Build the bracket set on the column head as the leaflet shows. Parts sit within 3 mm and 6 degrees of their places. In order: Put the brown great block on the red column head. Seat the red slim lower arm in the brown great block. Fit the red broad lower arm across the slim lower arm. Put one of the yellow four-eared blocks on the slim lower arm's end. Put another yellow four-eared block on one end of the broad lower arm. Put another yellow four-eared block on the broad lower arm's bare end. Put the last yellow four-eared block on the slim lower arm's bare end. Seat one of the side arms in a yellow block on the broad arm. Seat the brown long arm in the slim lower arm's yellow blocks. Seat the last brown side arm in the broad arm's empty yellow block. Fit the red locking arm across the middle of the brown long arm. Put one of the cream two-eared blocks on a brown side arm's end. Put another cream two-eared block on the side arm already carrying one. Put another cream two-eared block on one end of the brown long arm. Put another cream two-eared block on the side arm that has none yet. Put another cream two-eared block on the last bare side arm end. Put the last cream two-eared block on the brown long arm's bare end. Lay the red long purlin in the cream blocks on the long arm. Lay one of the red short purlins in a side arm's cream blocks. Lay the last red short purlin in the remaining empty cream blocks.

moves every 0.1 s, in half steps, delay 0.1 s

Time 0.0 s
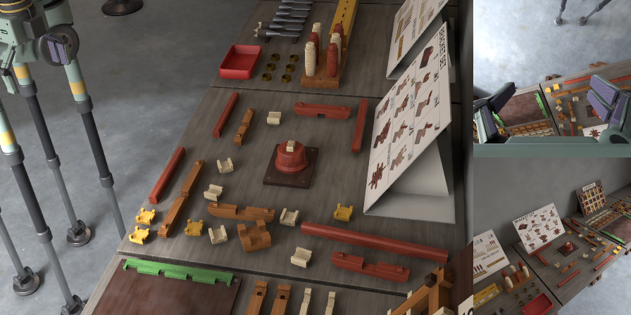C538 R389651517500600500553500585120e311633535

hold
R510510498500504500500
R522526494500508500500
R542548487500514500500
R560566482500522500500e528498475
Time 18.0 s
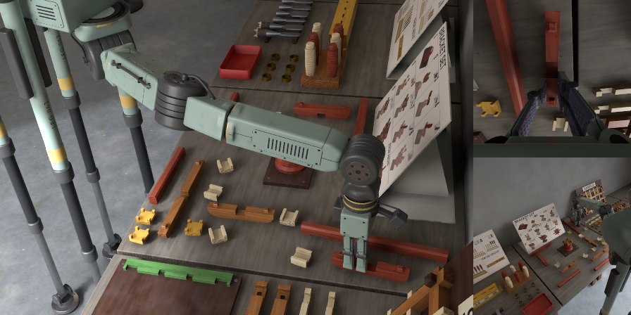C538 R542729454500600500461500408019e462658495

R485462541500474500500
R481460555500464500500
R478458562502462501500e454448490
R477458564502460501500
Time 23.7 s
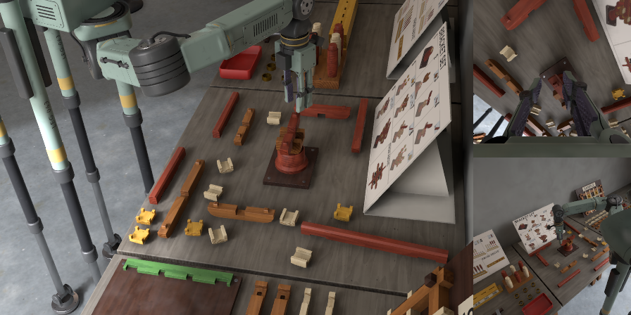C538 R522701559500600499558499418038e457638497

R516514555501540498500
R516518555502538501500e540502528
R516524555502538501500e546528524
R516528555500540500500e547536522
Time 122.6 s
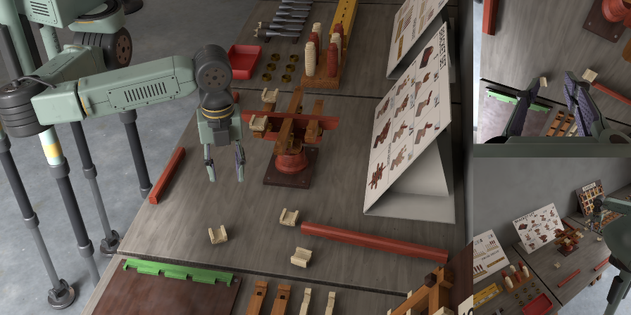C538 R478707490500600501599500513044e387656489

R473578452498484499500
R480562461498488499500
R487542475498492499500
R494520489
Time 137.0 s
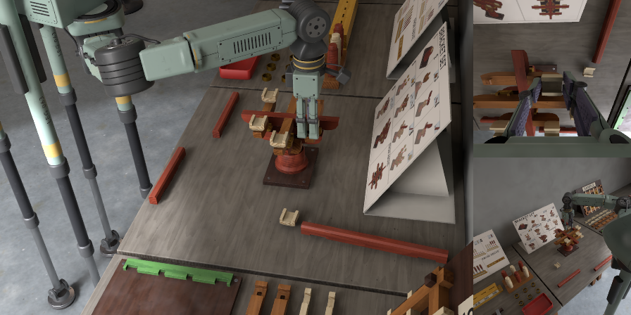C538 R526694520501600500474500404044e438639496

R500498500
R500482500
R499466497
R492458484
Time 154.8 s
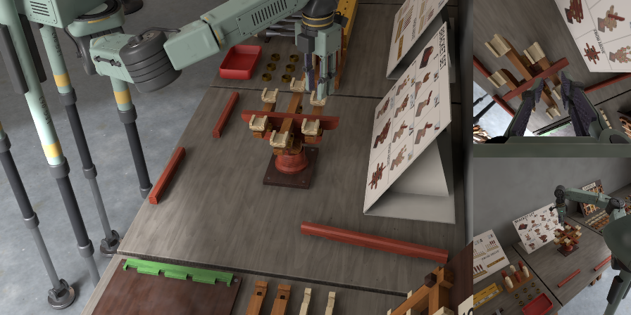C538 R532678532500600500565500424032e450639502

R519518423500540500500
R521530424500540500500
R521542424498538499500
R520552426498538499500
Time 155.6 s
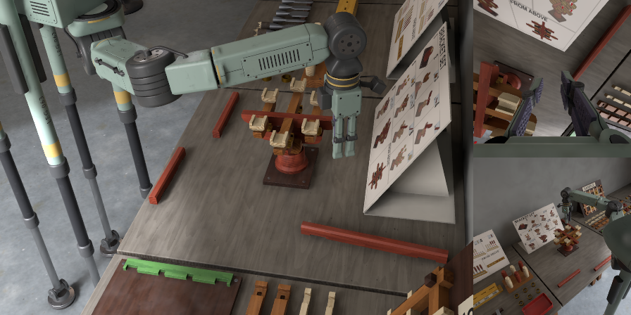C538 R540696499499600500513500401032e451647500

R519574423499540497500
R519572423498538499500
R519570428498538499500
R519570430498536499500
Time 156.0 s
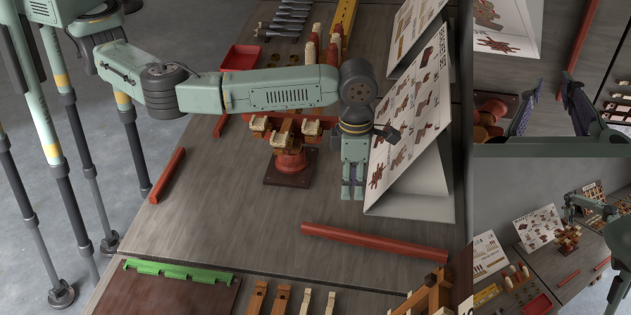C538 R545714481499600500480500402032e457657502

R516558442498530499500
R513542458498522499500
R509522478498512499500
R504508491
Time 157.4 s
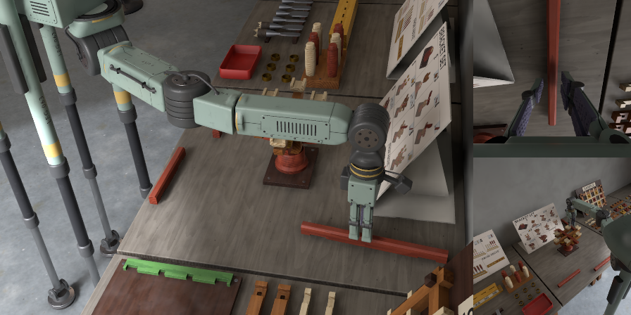C538 R548727471500600500464500407032e464665506

R500528500
R500520500
R500510500
hold
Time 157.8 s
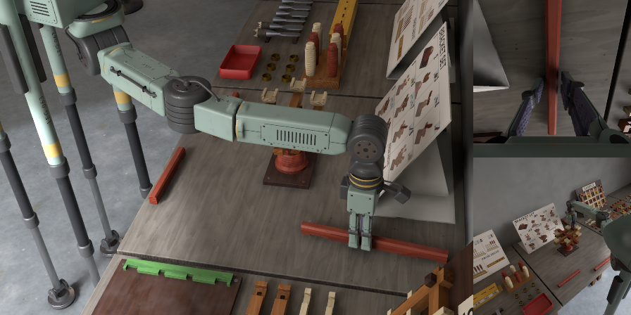C538 R548732471500600500464500407032e464667506

hold
R500500500500500500468
hold
hold
hold
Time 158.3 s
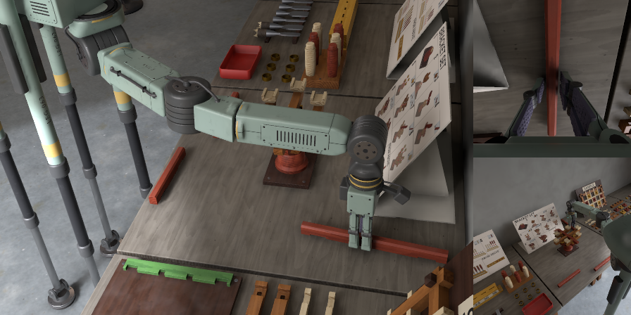C538 R548732471500600500464500407025e464667506

hold
hold
hold
hold
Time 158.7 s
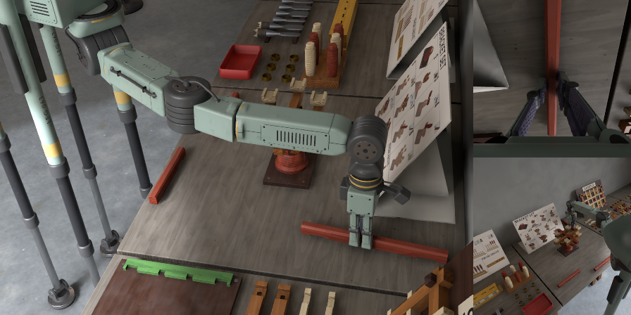C538 R548732471500600500464500407020e464667506

hold
hold
R498488499
R492476499500496500500
R472460495500488500500
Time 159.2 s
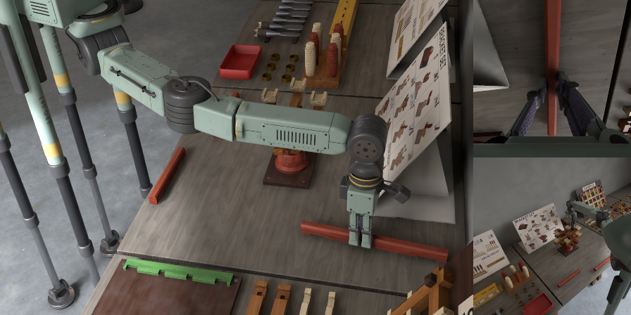C538 R547730471500600500465500407019e463666505

R449452492500476500500
R429446488500468500500
R419444487502464501500
R414444488502462501500
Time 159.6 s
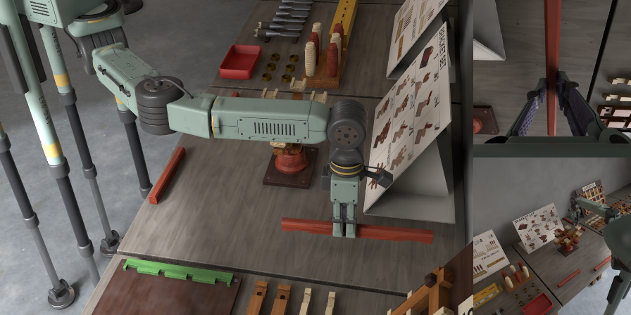C538 R536721469501600499481499402019e452661498

R414442488502460501500
R420442494502460501500
R429444503502462501500
R445444518501462503500
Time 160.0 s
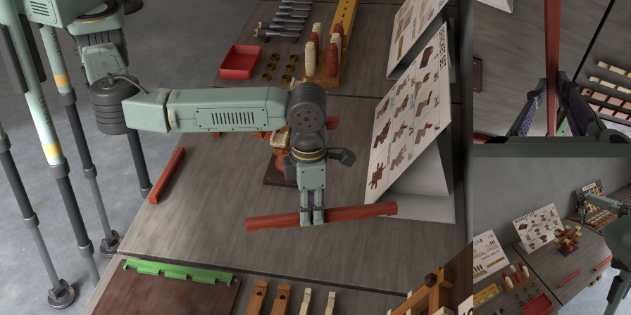C538 R519709468501600499510499400019e433654490

R460444533501460503500
R476444553502460501500
R487442566502460501500e482480501
R497442579502460501500
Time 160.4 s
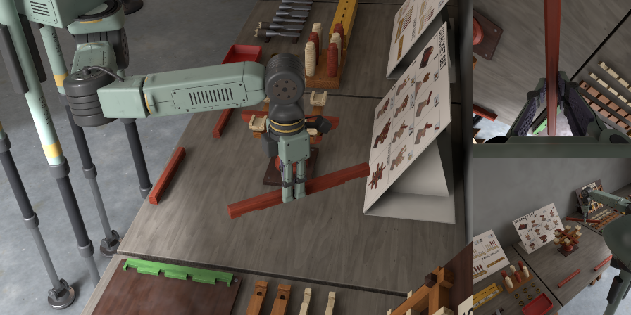C538 R511695478501600499541499409019e422647489

R504444584502462501500
R507444586502462501500
R507442587502460501500
R507444586502460501500
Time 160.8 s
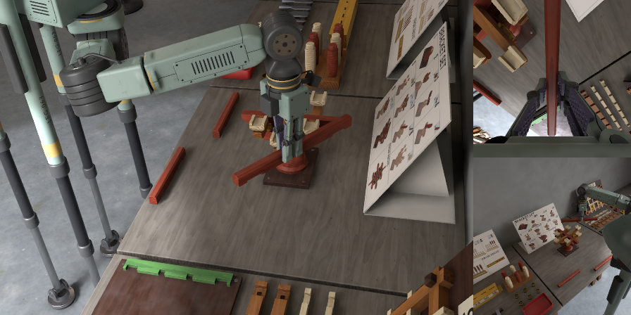C538 R512685493501600500562500422019e423643490

R508444584500462500500
R508442588500462500500
R506444585502462501500
R506446585502462501500
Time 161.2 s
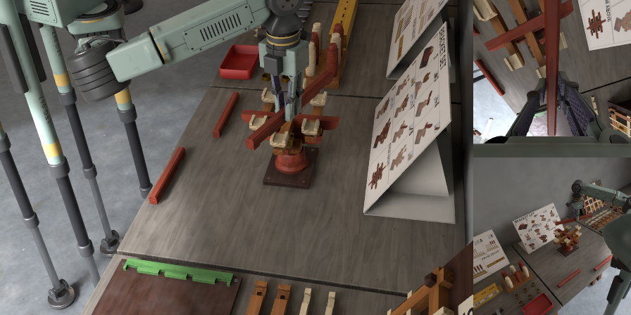C538 R513672514501600500584499445019e428636494

R505450580502462501500
R507462577500466500500
R505484565500470500500
R504524547502480501500
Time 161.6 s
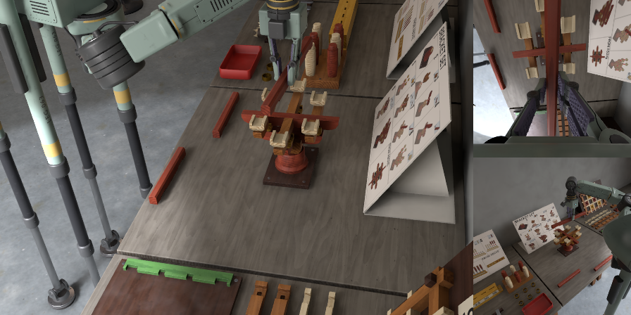C538 R514664530500600499595500468019e435633498

R502560527502488501500
R502584512
R500590504
R500574500
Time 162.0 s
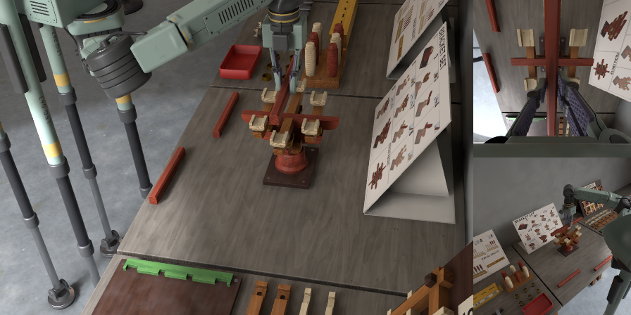C538 R514680533500600500596500474019e436640495

R498548499
R498522499
hold
hold
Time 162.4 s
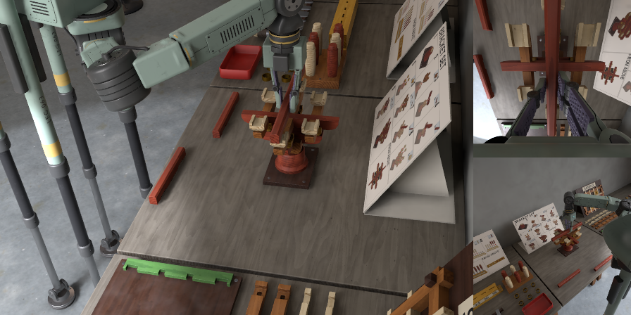C538 R514686533500600500596500473019e435643494

R501504498
R503508499
R501512498501500498500
R500514500
R500516500
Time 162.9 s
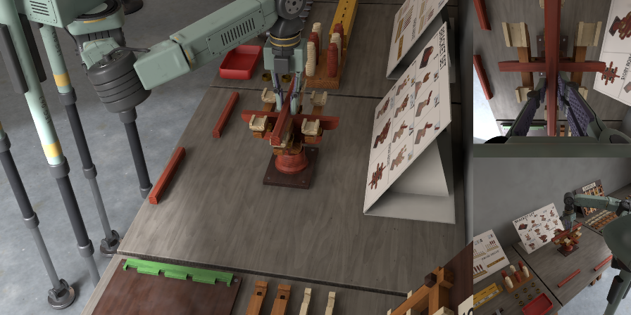C538 R514688533501600500596499473019e435645493

R500514500
R500510500
hold
hold
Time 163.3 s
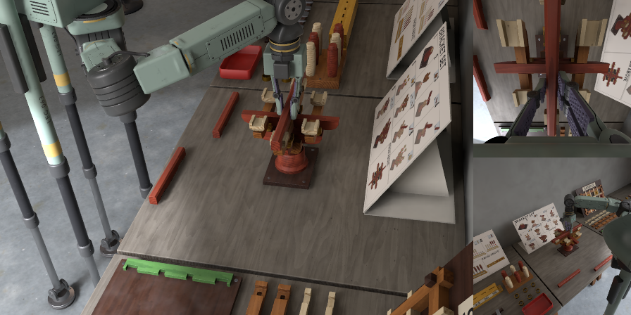C538 R514691533501600500596499473019e435645493

R500502500500500500510
hold
hold
hold
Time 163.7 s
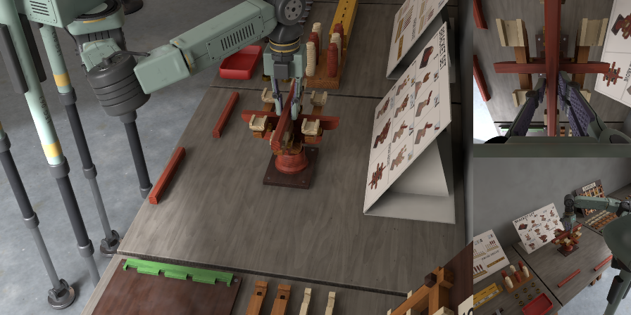C538 R514691533501600500596499473029e435646493

R500488500
R498468499
R483452495
R456446486
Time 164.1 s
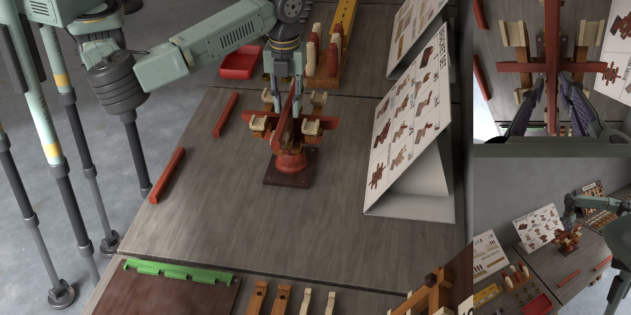C538 R514687533501600500596499473030e434643493

R428458476500500500503
R406480467e400484486
R396504463e380482491
R394522464
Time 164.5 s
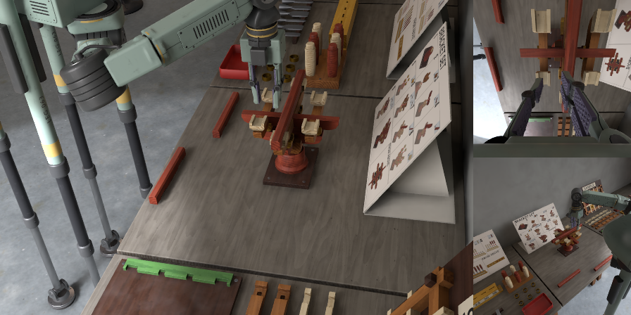C538 R501680528501600500596499474033e421640491

R397540465501502503500
R409560468
R417576471
R426584475
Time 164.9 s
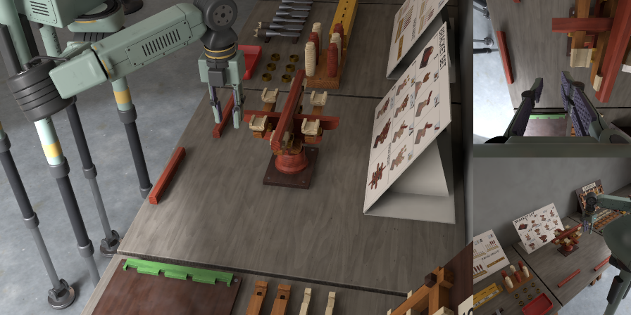C538 R477690520501600500596499473033e391648489

R431590478
R438590478
R437590480
R439584481
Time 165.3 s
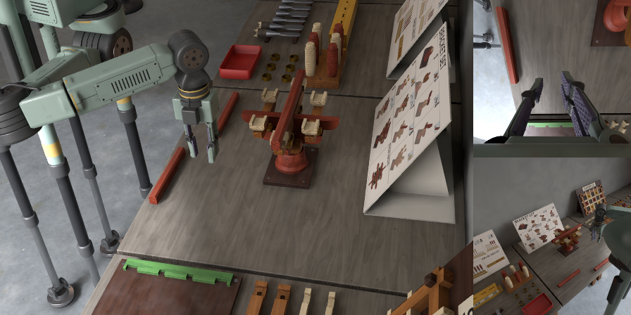C538 R463709515500600500596500473033e374661493

R449572483500502500500
R462552486
R479528493
hold
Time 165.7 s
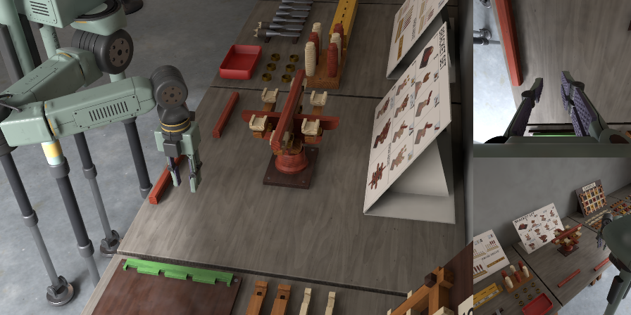C538 R454722512501600501596500472033e365667497

R498502499
hold
hold
B496502500
B486508500
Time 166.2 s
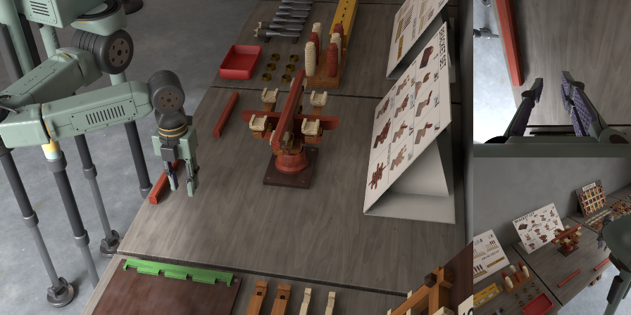C538 R453723512500600500596500472033e363668497

R499498502 B472516500
B461523499
B455527499
B458525500
